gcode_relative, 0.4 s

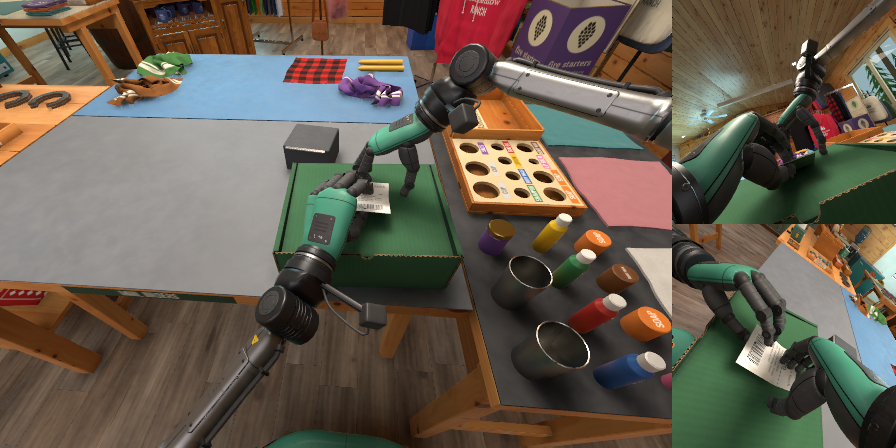R 548 -39 121, -11 -3 -99, 14 99 -4, 54, tips 15 12 124, 21 82 126, 4 80 125, -12 82 122, -28 84 109. L 488 -3 142, 80 -40 -45, -50 -2 -87, 24, tips 13 -26 124, 20 -64 125, 4 -65 125, -12 -65 121, -28 -67 109. Base. Head 6 40. Camera 149 8 469, 65 7 -75, 10 -100 -1

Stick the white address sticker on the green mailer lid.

T1 G91 G1 X0.0 Y0.1 Z0.5 A0.0 B0.0 C0.0 S55.3
T2 G91 G1 X-17.2 Y1.4 Z4.1 A0.0 B0.0 C0.0 S28.1
T2 M100 (thumb) 2.3 0.4 -0.7
T2 M100 (middle) 0.0 -1.0 -0.1
T2 M100 (ring) -1.0 -0.8 0.0
T2 M100 (little) 0.9 -0.2 0.1
